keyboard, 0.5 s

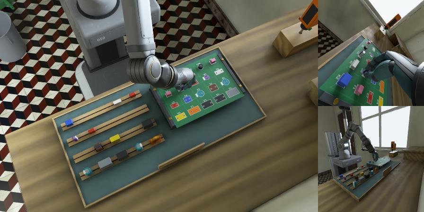R 72 734 368, 4 100 1, 94 -4 34, 4, tips 13 31 104, 20 48 105, 5 48 105. Base. Camera 796, 0 92 38, 100 -1 0

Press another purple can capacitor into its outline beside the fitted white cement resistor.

> a1 f11 w1 x4 thumb 1 5 -3 index -1 -2 0 middle -1 -2 -1
